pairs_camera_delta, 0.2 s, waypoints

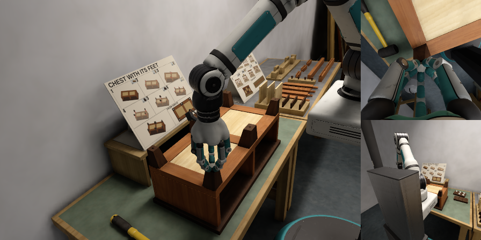R 90 125 744, 11 88 46, 91 9 -40, 19, tips 0 -17 147, 17 -5 148, 11 14 147, -11 14 148, -16 -5 148. Base. Camera 1457, -11 -88 -46

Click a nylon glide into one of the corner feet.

position x=-1 y=-5 z=-2 grip=+4 thumb thumb_x=+0 thumb_y=-2 thumb_z=+0 index index_x=+1 index_y=+0 index_z=+0 middle middle_x=+1 middle_y=+1 middle_z=-1 ring ring_x=-1 ring_y=+2 ring_z=-1 little little_x=-1 little_y=+0 little_z=+0 | base forward=+0 left=+0 turn_left=+0.0
